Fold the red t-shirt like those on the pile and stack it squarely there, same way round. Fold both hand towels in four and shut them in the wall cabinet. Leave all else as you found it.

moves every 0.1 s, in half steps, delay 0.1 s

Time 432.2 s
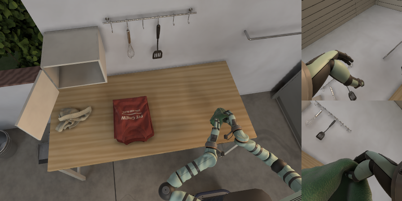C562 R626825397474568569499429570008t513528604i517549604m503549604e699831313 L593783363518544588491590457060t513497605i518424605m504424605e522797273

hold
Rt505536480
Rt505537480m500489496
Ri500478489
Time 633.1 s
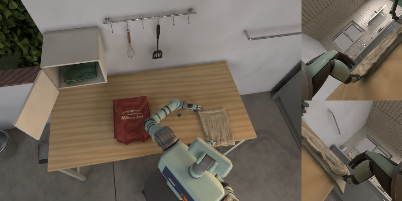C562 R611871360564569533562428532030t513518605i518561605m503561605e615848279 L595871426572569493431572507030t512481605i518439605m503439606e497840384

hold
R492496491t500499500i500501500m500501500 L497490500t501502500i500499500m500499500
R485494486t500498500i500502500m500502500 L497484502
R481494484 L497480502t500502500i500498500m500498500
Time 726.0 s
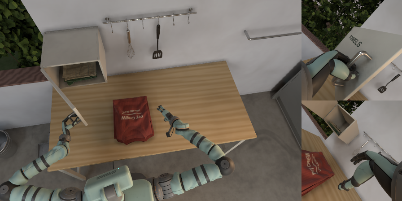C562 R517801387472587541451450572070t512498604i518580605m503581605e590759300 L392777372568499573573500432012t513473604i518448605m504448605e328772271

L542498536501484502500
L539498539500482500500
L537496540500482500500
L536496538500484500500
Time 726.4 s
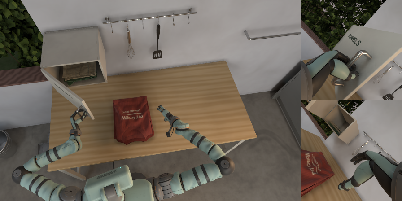C562 R517801387472587541451450572070t512498604i518580605m503581605e590759300 L402777382557500582582500443012t513473604i518448605m504448605e335785296

L535498539500484500500
L532498543500482500500
L529496545500482500500
L528496547500484500500
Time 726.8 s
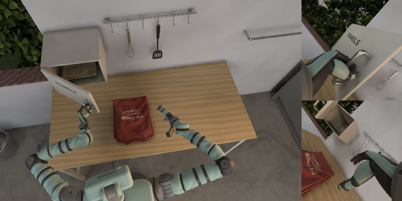C562 R517801387472587541451450572070t512498604i518580605m503581605e590759300 L409777392546500589589500454012t513473604i518448605m504448605e346788312

L526498548500484500500e552498557
L523498547502482499500e554494553
L520496547502482499500
L519494548500484500500
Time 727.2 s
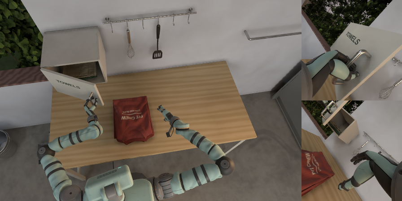C562 R517801387472587541451450572070t512498604i518580605m503581605e590759299 L414778403535499594594500465012t513473604i518448605m504448605e355788321

L517498549500484500500
L515496550500484500500
L511496551500482500500
L508498553500482500500
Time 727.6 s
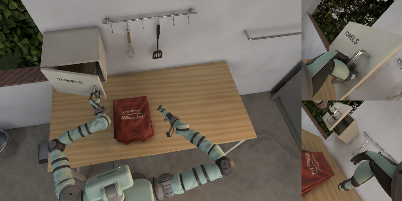C562 R517801387472587541451450572070t512498604i518580605m503581605e590759299 L418777416521500598598500479012t513473604i518448605m504448605e371787331

L506498547500486500500
L502496535500490500500e541492517
L500498524500492500500
L498496521500492500500
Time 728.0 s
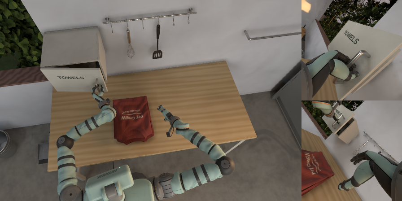C562 R517801387472587541451450572070t512498604i518580605m503581605e590759299 L419778425512500599599501488012t513473604i518448605m504448605e380786335

L498496518500492500500
L500498517500494500500
L498498511
L497496502
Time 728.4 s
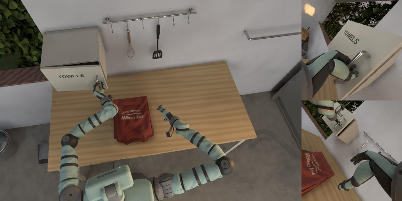C562 R517801387472587541451450572070t512498604i518580605m503581605e590759299 L419778429508500600600501492012t513473604i518448605m504448605e385786336

hold
hold
hold
hold
L495498496
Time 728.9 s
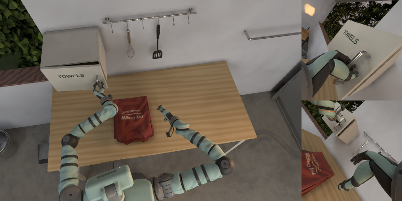C562 R517801387472587541451450572070t512498604i518580605m503581605e590759299 L419777430508500600600501492012t513473604i518448605m504448605e385786336

hold
hold
L498496497
hold
L499496498502498499500
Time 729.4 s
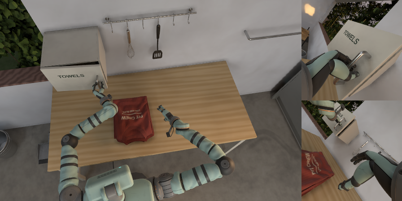C562 R517801387472587541451450572070t512498604i518580605m503581605e590759299 L419778430508500600600501492012t513473604i518448605m504448605e385786336

L498496504
L499496508500498500500
L500498510500496500500
L498498511500496500500
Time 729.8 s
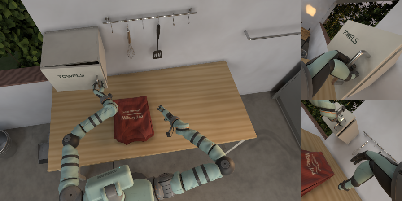C562 R517801387472587541451450572070t512498604i518580605m503581605e590759299 L419777431506500600600500494012t513473604i518448605m504448605e387786337

L498496511
L499496508500498500500
L497496507500496500500
L497496507
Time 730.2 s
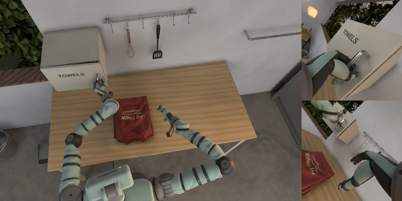C562 R517801387472587541451450572070t512498604i518580605m503581605e590759299 L419778435503500600600501497012t513473604i518448605m504448605e391786338

L498496504
L497496502
L498496501
L498498501502498499500
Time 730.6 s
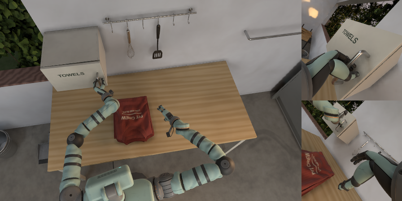C562 R517801387472587541451450572070t512498604i518580605m503581605e590759299 L419777436503500600600501497012t513473604i518448605m504448605e393786338

hold
L499496498
L497496500
hold
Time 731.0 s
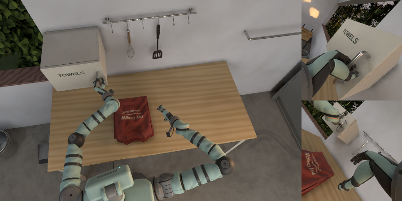C562 R517801387472587541451450572070t512498604i518580605m503581605e590759299 L419777437502499600600500498012t513473604i518448605m504448605e394786338

hold
hold
L499496498
L498496501
L498498501
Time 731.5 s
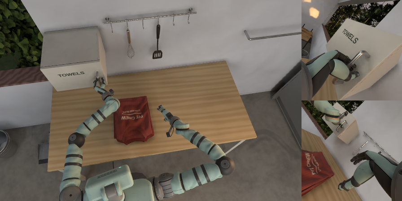C562 R517801387472587541451450572070t512498604i518580605m503581605e590759299 L419777437502499600600500498012t513473604i518448605m504448605e395786338

L497498500
hold
hold
Ri500501500 L497496495t500503500i500496500m500497500
Rt501499500i500502500m500501500 L497496492
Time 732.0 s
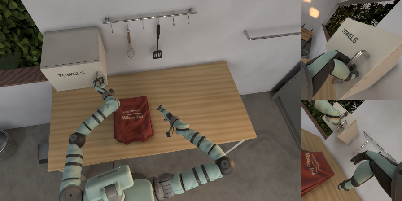C562 R517801387472587541451450572070t512498604i518580605m503581605e590759299 L419777438502499600600500498013t513473604i518448605m504448605e395786338

L498498490t500506500i500494500m500495500
Rt500499500m500502500 L498498490t500503500i500498500m500498500
Rt500499500 L498496490t500506500i500495500m500494500
Rt500499500i500501500 L498496490t500503500i500498500m500497500
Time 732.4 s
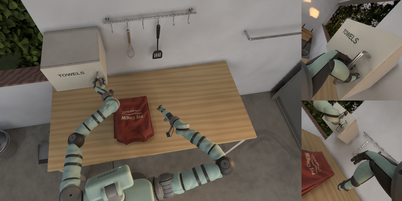C562 R517801387472587541451450572073t513497604i518582605m503582605e590759299 L418778436502499600600500498021t512477604i518443605m504444605e394786338

L499496491t500507500i500493500m500493500
hold
hold
hold
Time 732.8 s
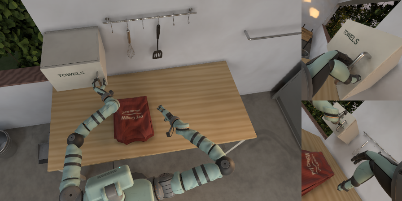C562 R517801387472587541451450572074t513496604i518583605m503583605e590759299 L418778436502499600600500498034t512483604i518437605m504437605e393786338

hold
Rt500499500i500501500m500501500 Lt500503500i500498500m500498500
Lt500504500i500497500m500496500
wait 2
Rt500499500m500501500 Lt500502500i500498500m500498500
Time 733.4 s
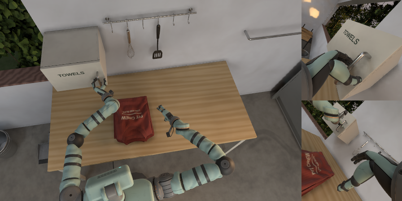C562 R517801387472587541451450572076t513495604i518584605m503583605e590759299 L419777436502499600600500498042t512488604i518433605m504433605e393786338

L498496494t500504500i500496500m500497500
hold
hold
Ri500501500m500501500 Lt501502500i500498500m500498500
Lt501504500i500497500m500496500
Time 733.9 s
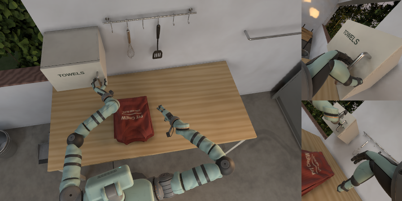C562 R517801387472587541451450572078t513494604i518585605m503584605e590759299 L419777435502499600600500498049t512492604i518430605m504430605e393786338

Li500497500
hold
Rt500499500m500501500 L498498494t500502500i500498500m500498500
L498498480t500502500i500498500m500498500e487494499
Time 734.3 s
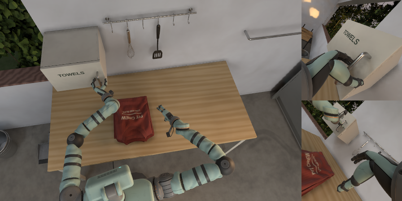C562 R517801387472587541451450572079t513494604i518585605m503585605e590759299 L419778435502499600600500498056t513495604i518427605m503426605e392786338

Rt500499500i500501500m500502500 L496496466t500502500i500498500m500498500
Rm500501500 L497496461t500503500i500497500m500497500
Rt500499500m500501500 L497496461
L497496461t500504500i500496500m500497500
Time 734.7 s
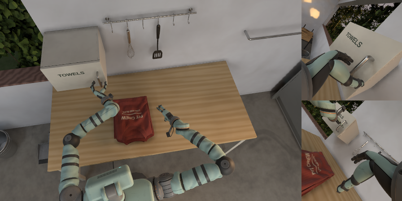C562 R517801387472587541451450572080t512492604i518587605m503586605e590759299 L418777428502499600600500498061t513498604i518424605m503423605e386785337

Rt500499500i499501500m500501501 L498498462t500502500i500498500
Rm500501500 L497498463t500504500i500497500m500497500
Rt500499500i500501500m500502500 L497498461i500498500e481488497
L498496458t500504500i500496500m500496500
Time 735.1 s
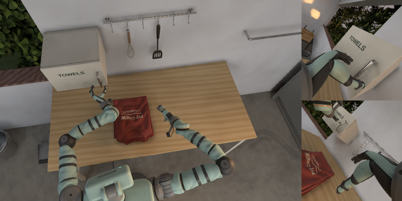C562 R517801387472587541451450572080t512491604i517587605m503587605e590759299 L418778421502499600600500498067t513501604i518421605m503421605e382785336

Ri500502499 L498496455t500502500
Rt500499500 L497496453t500504500i500495500m500495500
Rm500501500 L497496453t500502500i500498500m500497500
Ri500501500 L499496452t500505499i500496499m500495500
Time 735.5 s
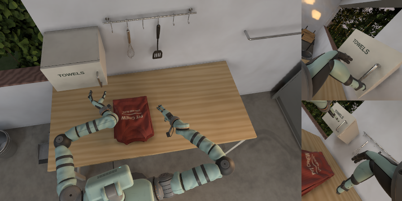C562 R517801387472587541451450572080t512490604i518588604m503589605e590759299 L418778411502499600600500498076t513505605i518416605m503417605e377781334

Ri500501500 L498496455e487474495
L498496472
Li500499500
hold
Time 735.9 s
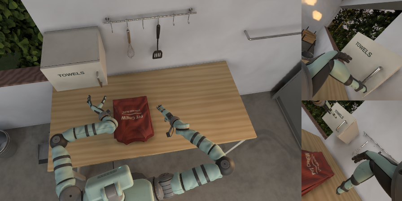C562 R517801387472587541451450572080t512490603i518589604m503589605e590759299 L418778404502499600600500498081t513509604i518413604m503413605e374777333

hold
hold
hold
R497496495
hold
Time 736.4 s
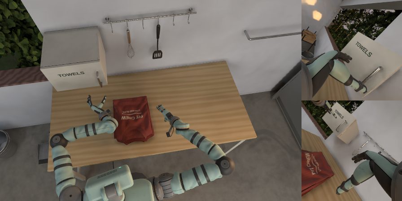C562 R517801387472587541451450572080t512490603i518589604m503589605e590759299 L418777404502499600600500498081t513509604i518413605m503413605e374777333

hold
L498498497
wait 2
B497500500
B488500500
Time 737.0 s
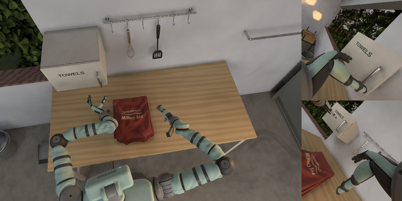C562 R517801387472587541451450572080t512490603i518589604m503589605e590759299 L418778404502500600600500498081t513509604i518413605m503413605e374777333

R498496494 L498494494500500500500 B474500500
L500490486500500500500 B461500500
B451500500
B444500500
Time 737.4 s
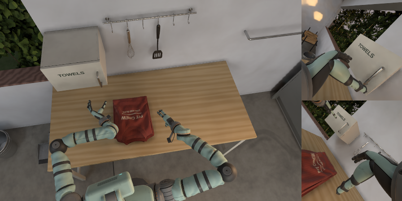C562 R519801375472587541451451572080t512490603i518589604m503589605e592758289 L420778393502500600600500498081t513509604i518413605m503413605e375776323

B440499501
B440499501
B443500500
B450500500
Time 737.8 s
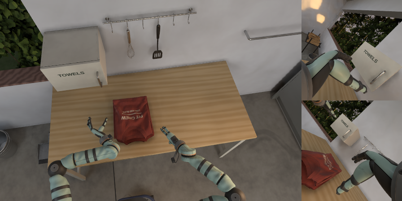C562 R523800348472587541451450572080t512490603i518589604m503589605e596759264 L424777365502500600600500498081t513509604i518413605m503413605e380776298

L496500501 B459500500
B470500500
B483500500
hold
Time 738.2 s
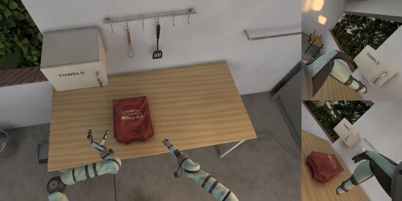C562 R526800331472586542451450571080t512490603i518589604m503589605e599760246 L427777348502500600600500498081t513509604i518413605m503413605e383777279

hold
hold
hold
hold
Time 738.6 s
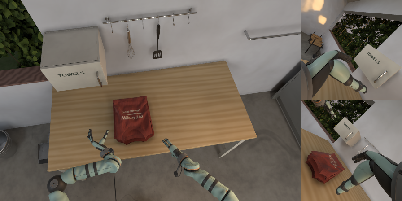C562 R526801333472587541451451572080t512490603i518589604m503589605e599760245 L426778350502501600600500498081t513509604i518413605m503413605e383777278

hold
hold
hold
hold
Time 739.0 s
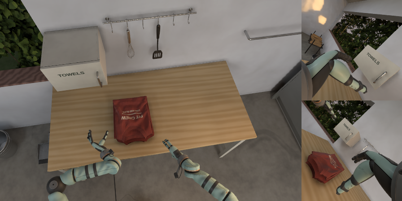C562 R526801331472587541451450572080t512490603i518589604m503589605e599760245 L427777349502500600600500498081t513509604i518413605m503413605e383777278

hold
hold
hold
hold
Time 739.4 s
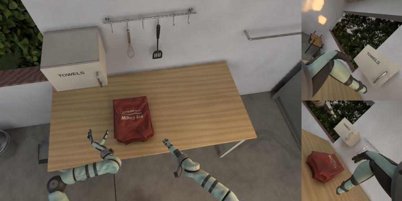C562 R526801332472587541451450572080t512490603i518589604m503589605e599759245 L427778349502500600600500498081t513509604i518413605m503413605e383776278

hold
hold
hold
hold
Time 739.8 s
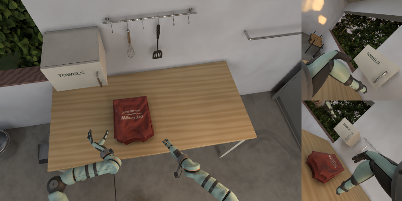C562 R526801332472587541451450572080t512490603i518589604m503589605e599760245 L427778349502500600600500498081t513509604i518413605m503413605e383777278

hold
hold
hold
hold
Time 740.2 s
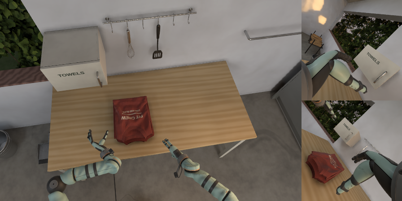C562 R526801332472587541451450572080t512490603i518589604m503589605e599759245 L427778349502500600600500498081t513509604i518413605m503413605e383776278

hold
hold
hold
hold
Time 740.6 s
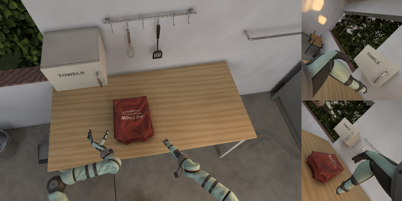C562 R526801332472587541451450572080t512490603i518589604m503589605e599759245 L427778349502500600600500498081t513509604i518413605m503413605e383776278

done
